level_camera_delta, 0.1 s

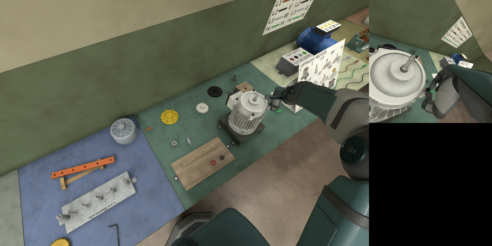R 401 603 472, 0 100 0, 34 0 94, 4, tips 18 33 106, 18 61 108, 6 43 73. Base. Head 58 58. Camera 1609, 0 85 53, 100 0 0

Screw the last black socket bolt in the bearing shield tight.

R502499498500500500501t500500500i500500500m500501501 B500500500 E500500
